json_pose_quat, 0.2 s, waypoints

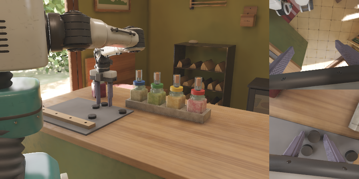R 530 -428 21, 0 0 -100, -74 -68 0, 58. L 316 197 289, 0 0 -100, 0 100 0, 128. Base. Camera -701 -144 439, 91 -33 -27, -34 -94 0
{"right": {"position": [0.530, -0.428, 0.021], "rotation": [0.001, -0.915, 0.403, -0.001], "gripper": 0.058}, "left": {"position": [0.316, 0.197, 0.289], "rotation": [0.001, -0.001, 1.000, 0.000], "gripper": 0.128}, "base": [0.000, 0.000, 0.000]}

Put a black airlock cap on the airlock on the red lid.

{"right": {"position": [0.531, -0.428, 0.021], "rotation": [0.000, -0.915, 0.403, 0.002], "gripper": 0.032}}
